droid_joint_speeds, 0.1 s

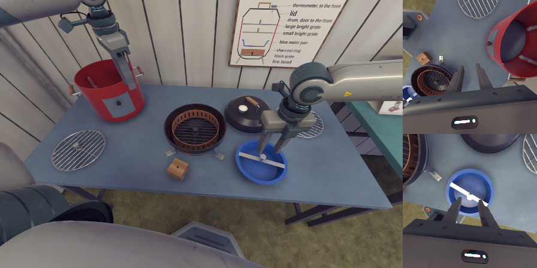R joints 104 33 -106 125 -85 76 70, 472 -117 121, 0 0 -100, 34 -94 0, 50. L joints 121 65 -110 109 105 -93 9, 527 409 247, 0 -1 -100, 55 84 -1, 36. Torso joints 582. Camera 127 22 580, 59 17 -79, 28 -96 0

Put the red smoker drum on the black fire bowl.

[0.00, 0.00, 0.00, 0.00, 0.00, 0.00, 0.00, 0.61, 0.07, 0.26, 0.11, -0.35, -0.14, -0.27, -1.09, 0.72, 0.000]
